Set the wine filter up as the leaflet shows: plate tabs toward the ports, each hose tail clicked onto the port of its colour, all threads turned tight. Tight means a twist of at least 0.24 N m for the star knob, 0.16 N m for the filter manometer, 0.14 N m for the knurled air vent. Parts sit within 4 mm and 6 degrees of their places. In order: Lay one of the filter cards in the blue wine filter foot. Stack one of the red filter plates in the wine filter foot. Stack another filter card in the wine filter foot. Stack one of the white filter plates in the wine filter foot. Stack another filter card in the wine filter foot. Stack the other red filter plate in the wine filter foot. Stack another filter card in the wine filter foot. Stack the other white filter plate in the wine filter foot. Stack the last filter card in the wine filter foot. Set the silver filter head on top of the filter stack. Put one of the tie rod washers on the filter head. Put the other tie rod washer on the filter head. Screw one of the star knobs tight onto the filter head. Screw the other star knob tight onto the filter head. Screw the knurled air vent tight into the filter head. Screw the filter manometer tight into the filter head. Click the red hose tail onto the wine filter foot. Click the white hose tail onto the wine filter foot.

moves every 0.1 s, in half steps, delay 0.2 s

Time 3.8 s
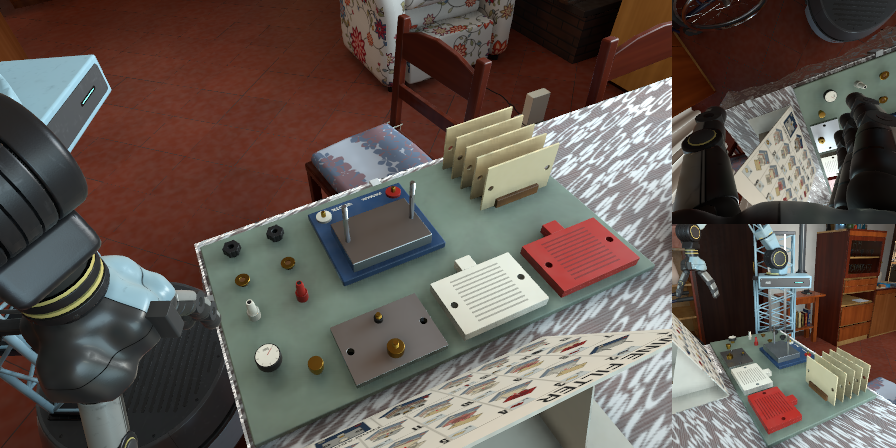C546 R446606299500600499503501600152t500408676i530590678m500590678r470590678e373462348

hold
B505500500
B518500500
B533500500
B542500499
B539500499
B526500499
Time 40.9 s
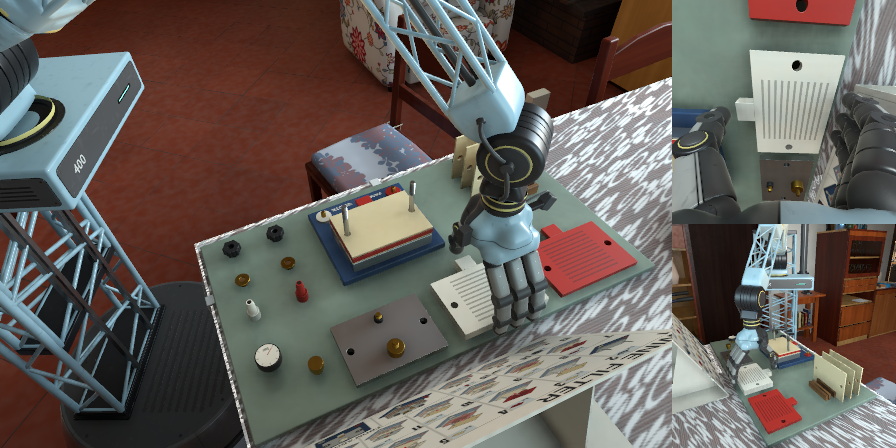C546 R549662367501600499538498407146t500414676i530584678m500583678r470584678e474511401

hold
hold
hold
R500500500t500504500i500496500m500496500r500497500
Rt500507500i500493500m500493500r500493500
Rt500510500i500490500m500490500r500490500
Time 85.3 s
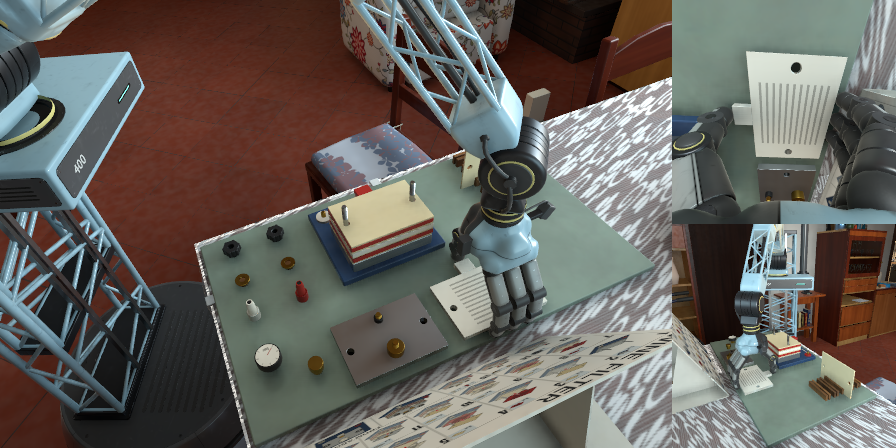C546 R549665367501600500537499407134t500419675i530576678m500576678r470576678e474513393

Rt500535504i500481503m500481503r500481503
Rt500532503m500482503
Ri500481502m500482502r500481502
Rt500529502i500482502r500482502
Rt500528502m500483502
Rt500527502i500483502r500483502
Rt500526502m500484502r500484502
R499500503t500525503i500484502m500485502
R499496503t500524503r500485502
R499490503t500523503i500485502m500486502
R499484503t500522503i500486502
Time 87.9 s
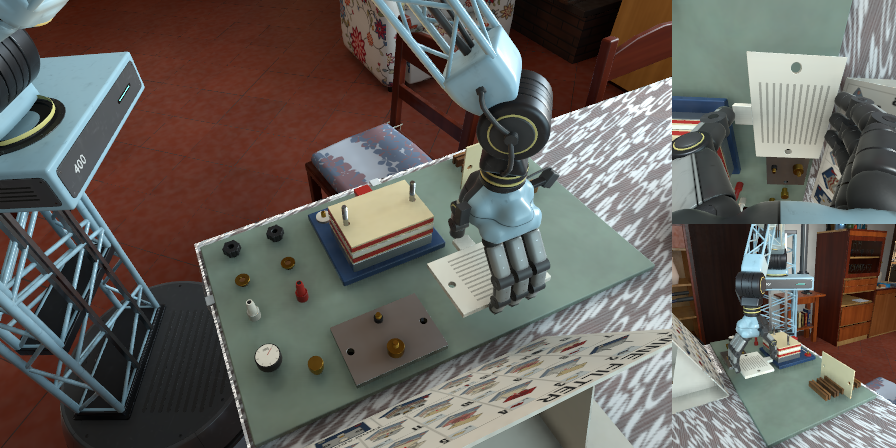C546 R547648369502600499537499407131t500420676i530574678m500574678r470574678e466499396

R434436542
R428442544t500516502m500493501
R428442544
R428442544
R430442544
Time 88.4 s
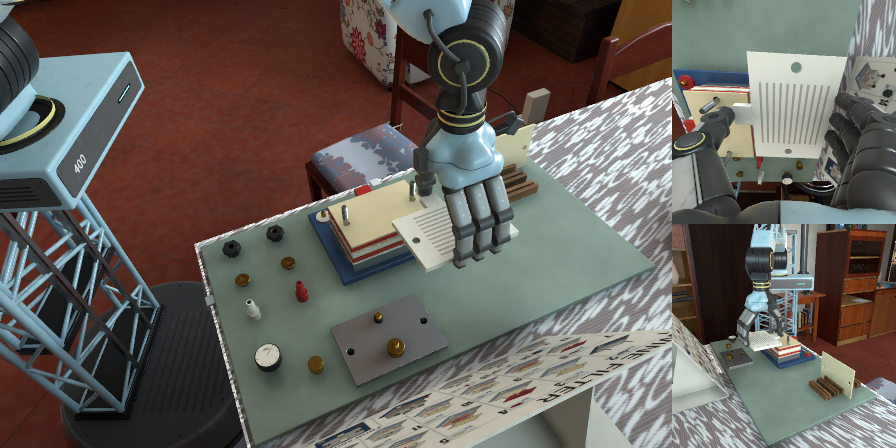C546 R531630378502600499537498407131t500420676i530574678m500574678r470574678e452481403

R428442544
R428444544t500514502
R426450545
R425466546
R435504541
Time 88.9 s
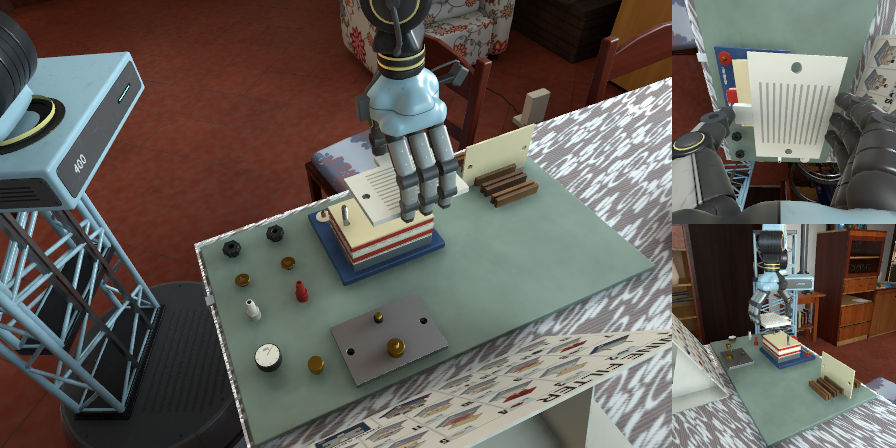C546 R513616390502600499537498407131t500420676i530574678m500574678r470574678e433465409

R452542530
R474564515
R489562505
R496548502
R498534501
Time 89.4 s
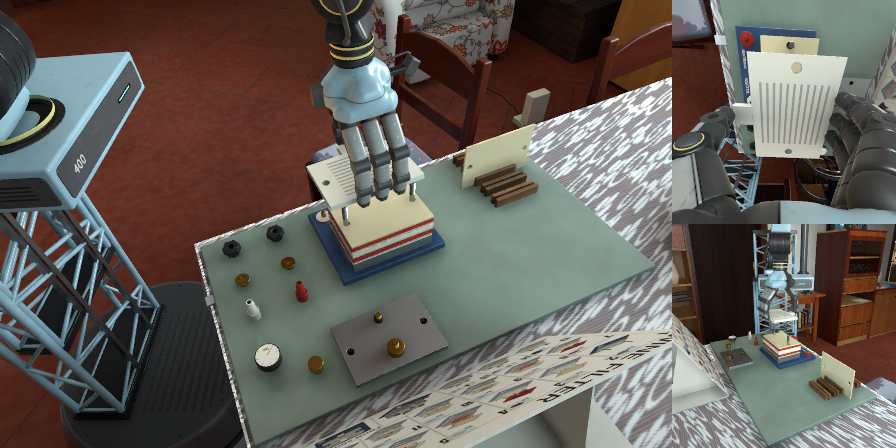C546 R499619398501600499538499407131t500420676i530574678m500574678r470574678e427461413

R500518500
hold
hold
hold
R520506508
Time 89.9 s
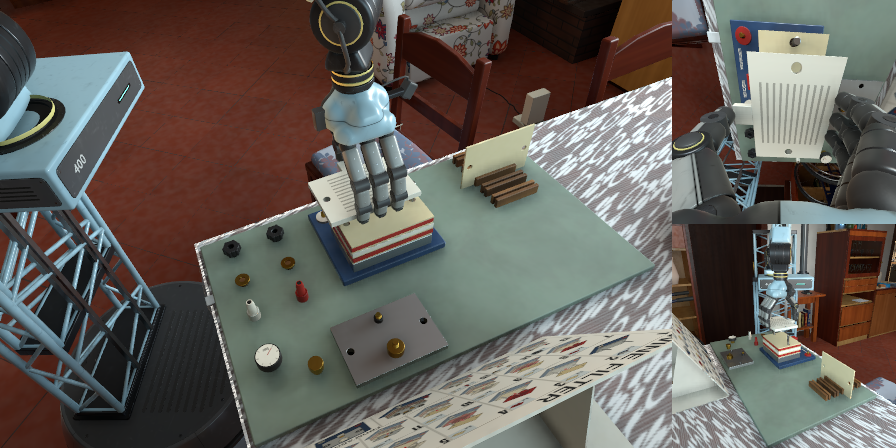C546 R499627399501600499538499407131t500420676i530574678m500574678r470574678e433465413

R538512514502500499500
R538520514
R521522507
R506524504
R503526501
R502538499
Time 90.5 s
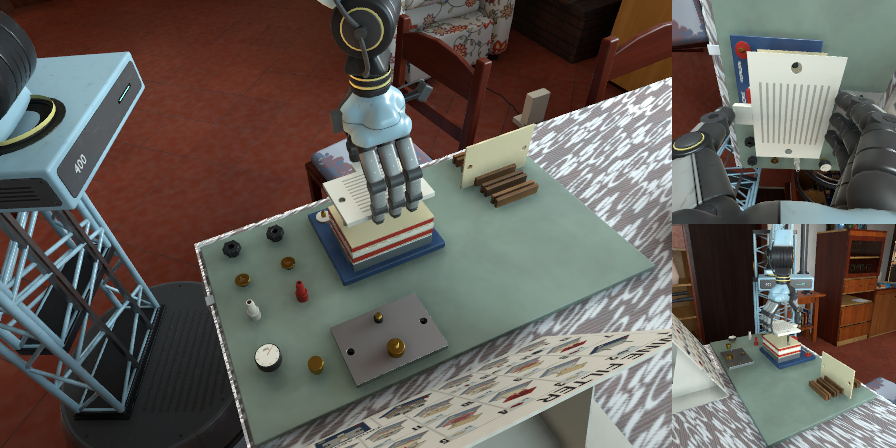C546 R505631401501600500538500407131t500420676i530574678m500574678r470574678e438469413

R500548500
R498546501
R500534500
R499516498
hold
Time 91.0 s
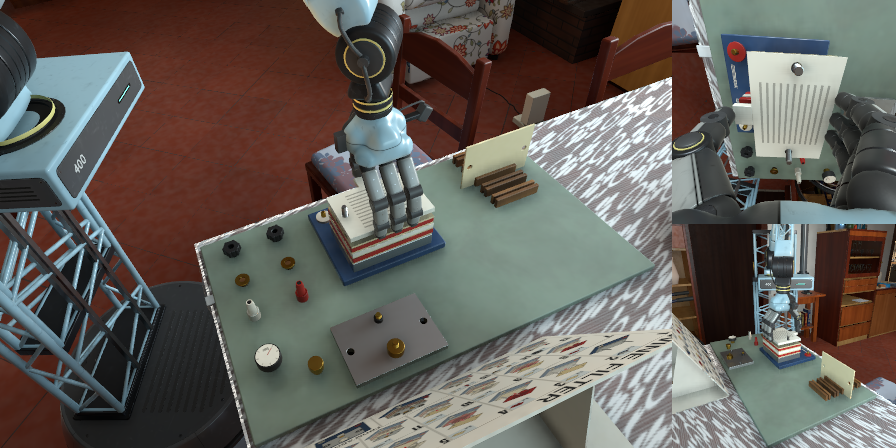C546 R506641401501600500538500407131t500420676i530574678m500574678r470574678e445474413

hold
R498500501t500511502i500495501m500495501r500495501
R500500500500498500500t500503501i500498500m500498500r500498500
Rt500499500i500501500m500501500r500501500
R500500500
Rt500499500i500501500m500501500r500501500
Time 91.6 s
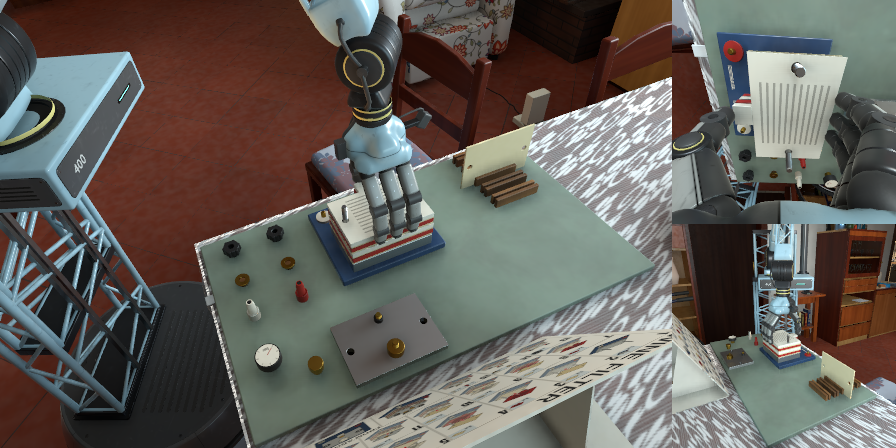C546 R506643401501600500538500407132t500420676i530575678m500575678r470575678e446476412

R500496500i500501500m500501500r500501500
R500478500t500497500i500503500m500503500r500503500
R500456500500502500500t500495500i500507500m500507500r500507500
R498440501t500495500i500508500m500508500r500508500
R500440500
R500452500
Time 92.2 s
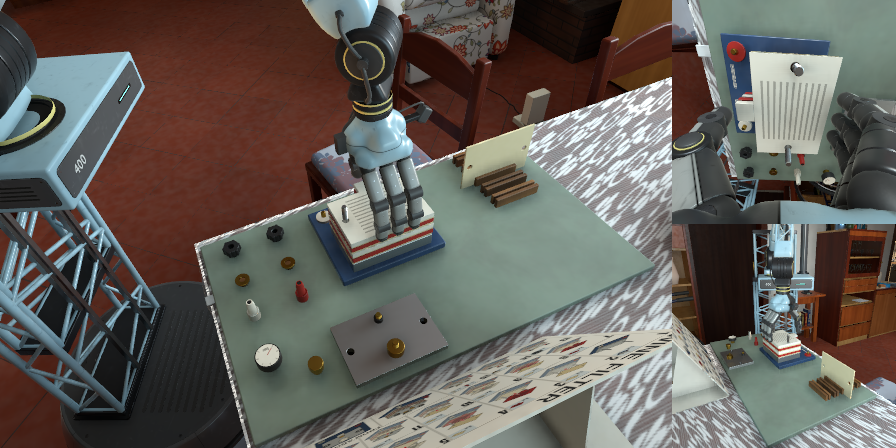C546 R506639401501600500538500407140t500416675i530579678m500579678r470579678e444473413

R500466500
R500482500
Rt500501500
hold
R500500500
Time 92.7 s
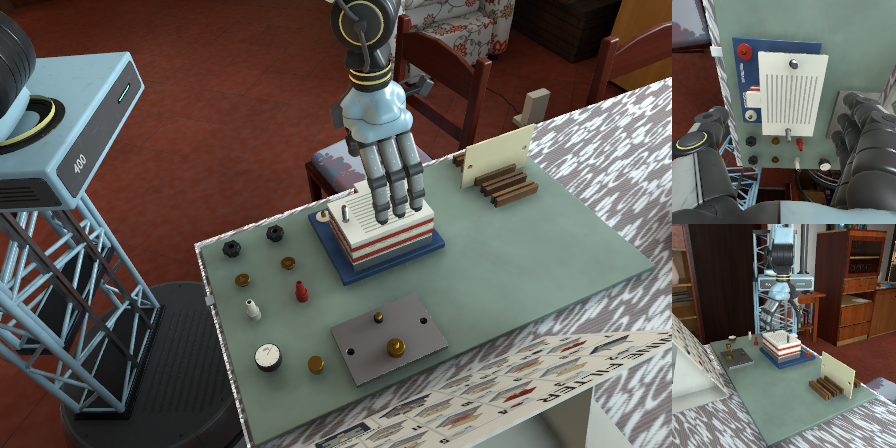C546 R505628401502600500538500407149t500412675i530585678m500585678r470585678e436467414

hold
R512500507t500504500i500495500m500496500r500495500
R537500522t500508500i500492500m500492500r500492500
R560502535t500510500i500489500m500489500r500489500
R573502544t500510500i500489500m500489500r500489500
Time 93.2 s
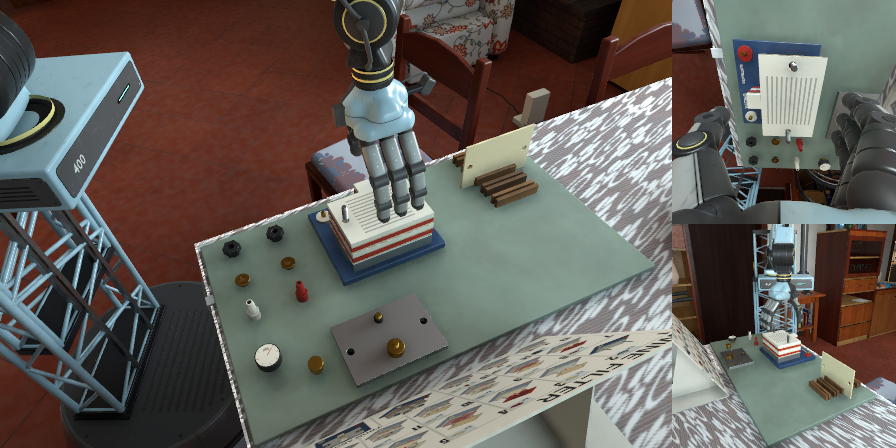C546 R507628402501600500537500407144t500416675i530582678m500583678r470582678e437468414

R576502545t500508500i500489500m500489500r500489500
R579500546t500506500i500489500m500489500r500489500
R578502544t500506500i500489500m500489500r500489500
R578502544t500507500i500489500m500489500r500489500
R576502545t500508500i500489500m500489500r500489500
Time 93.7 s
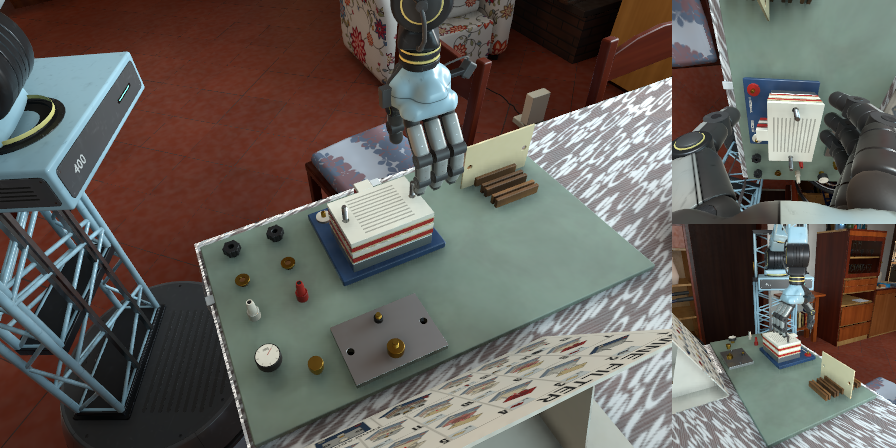C546 R526628413501600500537500407114t500428676i530565678m500565678r470565678e445475420

R577500547t500509500i500488500m500488500r500488500e537540515
R577500547t500510500i500488500m500488500r500488500
R578502544t500510500i500488500m500488500r500488500
R579502546500498500500t500510500i500488500m500488500r500488500
R577502547t500510500i500488500m500488500r500488500
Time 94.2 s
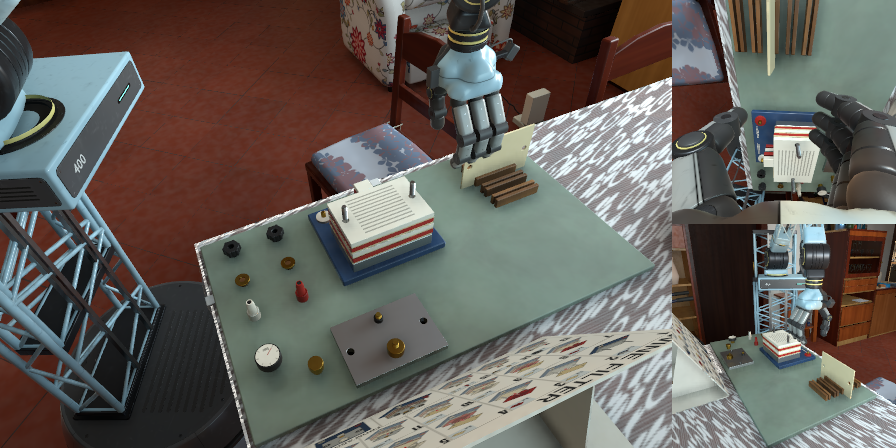C546 R545628424501600500537500407086t500439676i530548678m500548678r470548678e455486425

R578502544t500510500i500488500m500488500r500488500
R576502545t500511500i500488500m500488500r500488500
R576502545t500511500i500489500m500488500r500489500
R574502546t500512500i500489500m500488500r500489500
R566502539t500512500i500489500m500488500r500489500
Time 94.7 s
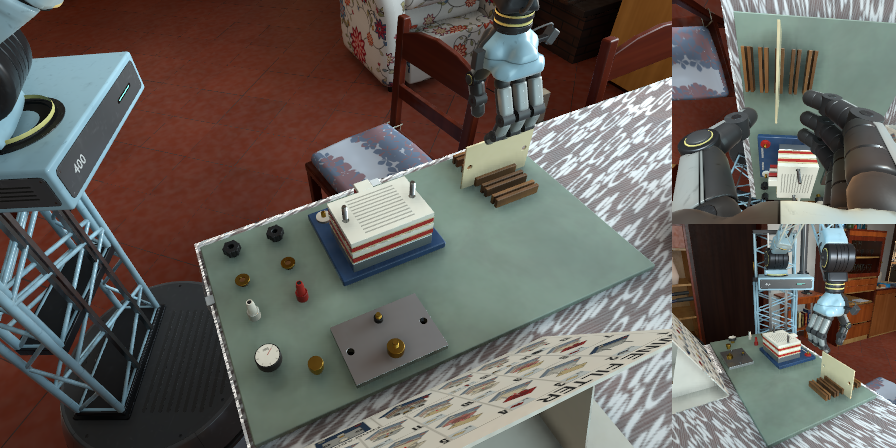C546 R565629436500600500538500408055t500453676i530531678m500531678r470531678e465500431

R551502531t500512500i500496500m500495500r500496500
R531500518t500512500i500495500m500495500r500495500
Rt500512500i500496500r500496500
R504498500t500512500
Rt500503499i500498500m500498500r500498500
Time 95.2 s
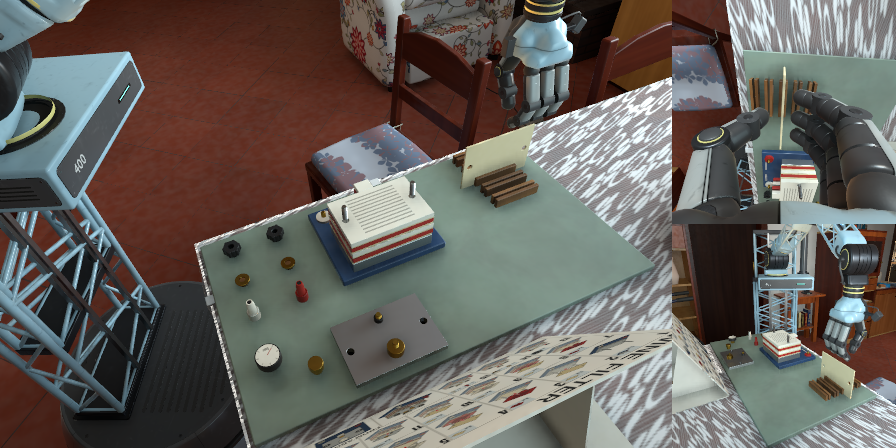C546 R578629444500600500538500407027t500469676i530520678m500519678r470520678e472515434

Rt500511496i500493498m500493498r500493498
R498504501t500502500i500500501m500499500r500500501
R500522500t500503501i500501501r500501501
R499544498499500498500t500498502i500502501r500502501
R499554498t500508497i500496498m500496499r500496498
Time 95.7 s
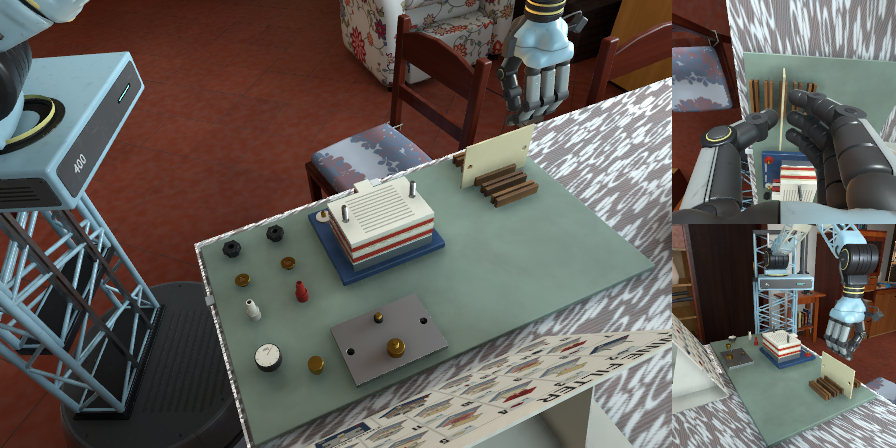C546 R578629444501600500538500407011t500480674i530515678m500514677r470515678e473515434

R499548498t500501500i500501500m500501500r500501500
R500538500
R502532499m500503501
R500520500t500499501
hold
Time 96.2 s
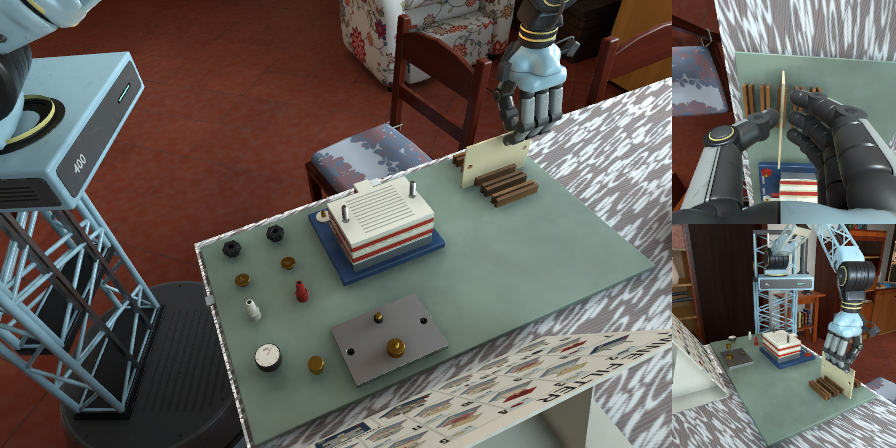C546 R578641443501600500538499408011t500481675i530516678m500516678r470516678e475520435

hold
hold
hold
Rt500503500i500496500m500496500r500496500
Rt500505500i500495500m500495500r500495500
Ri500494500m500495500r500494500
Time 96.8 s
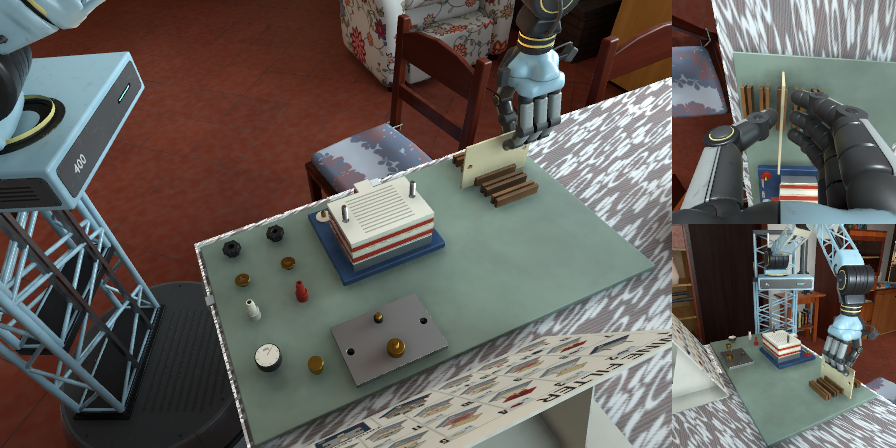C546 R578643443501600500538499407013t500481676i530517678m500517678r470517678e475521435

R500500500498498501500t500505500i500494500m500494500r500494500
Rt500505500i500494500m500495500r500494500
R500496500500498500500t500501500i500498500m500498500r500499500
R499474498500500500500t500507497i500497498m500497498r500497498
R499448498500502500500t500514493i500493496m500494496r500494496
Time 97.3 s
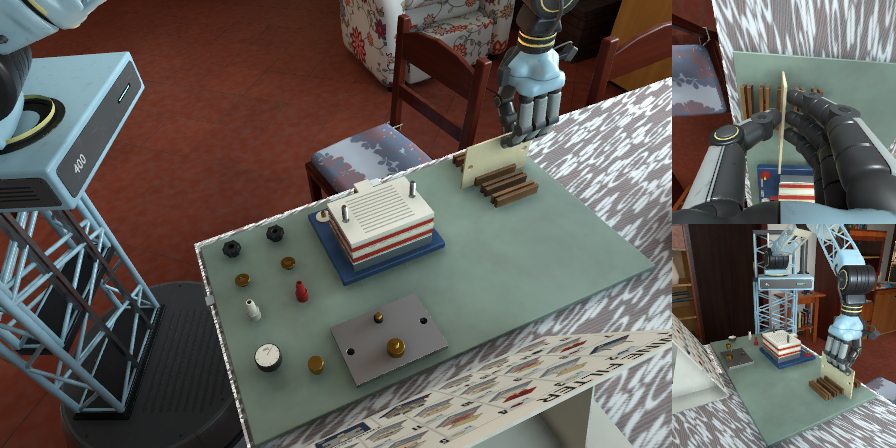C546 R579643443501600499539499408001t500486676i530510679m500510679r470510679e475522435

R500416500t500519490i500490495m500491495r500491495
R500396500497502499500i500491496r500491496
R501378502488500495500i500491496
R494378501478500491500t500517492m500491497
R470416497465500488500e442434558
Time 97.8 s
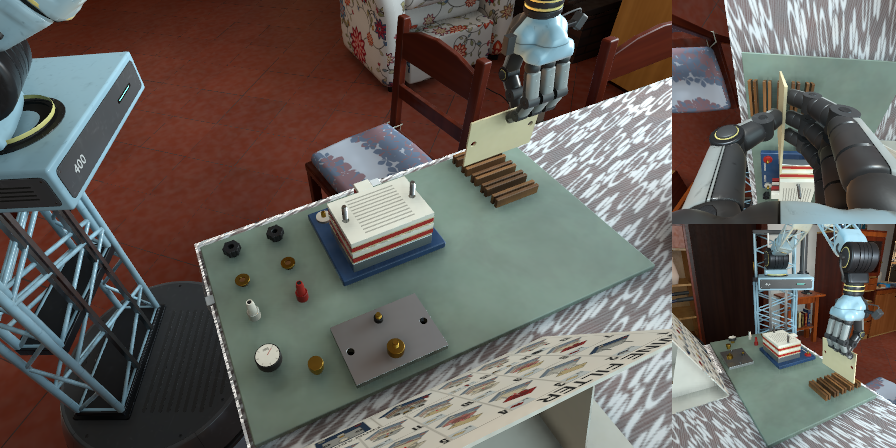C546 R579625443502600498538497407000t500488675i530509678m500509677r470509677e472514435

R447462484457500486500e432438574
R434492479454500483500e425448588
R429502477456500484500e426462594
R425512475459500485500
R425518470459500485500
